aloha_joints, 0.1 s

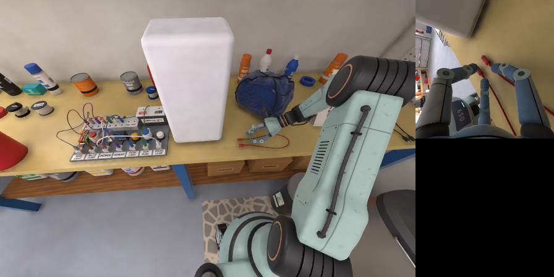R joints 29 44 98 49 73 30, 457 -59 47, 2 79 -62, -2 -62 -79, 28, tips 0 -23 146, 19 11 146, -19 11 146. Torso joints 317. Base. Head -5 55. Camera 41 204 639, 57 -5 -82, -9 -100 0
[0.509, 0.769, 1.719, 0.854, 1.277, 0.521, 0.20, 0.000, -0.023, 0.146, 0.019, 0.011, 0.146, -0.019, 0.011, 0.146, 0.317, 0.000, 0.000, 0.000, -0.086, 0.958]

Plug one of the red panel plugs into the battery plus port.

[0.470, 0.781, 1.741, 0.890, 1.237, 0.508, 0.20, 0.000, -0.023, 0.146, 0.019, 0.011, 0.146, -0.019, 0.011, 0.146, 0.317, 0.000, 0.000, 0.000, -0.086, 0.958]
